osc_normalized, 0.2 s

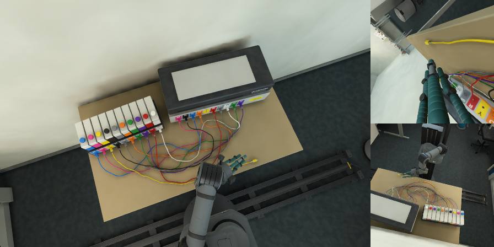R 354 -236 80, 22 -87 -44, -10 43 -90, 27. Base. Camera 315 97 1303, 26 -8 -96, -32 -95 -1

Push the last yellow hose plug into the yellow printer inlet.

[-0.108, -0.037, -0.080, -0.007, 0.014, -0.204, 0.57, 0.000, 0.000, 0.000]
